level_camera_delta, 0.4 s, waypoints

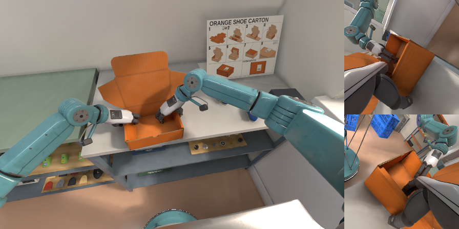R -6 509 378, 5 98 18, -95 10 -28, 62, tips 15 8 124, 20 87 124, 4 84 125. L -191 503 345, -9 92 38, -97 1 -26, 42, tips 15 -19 124, 22 -77 125, 4 -76 126. Base. Head -10 52. Camera 1331, 0 79 62, 100 0 0

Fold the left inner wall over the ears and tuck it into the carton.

R504511500500500496498t500501500i501498501m500500500 L495494508532495502463t502472492i499519496m500511497 B500500500 E501500
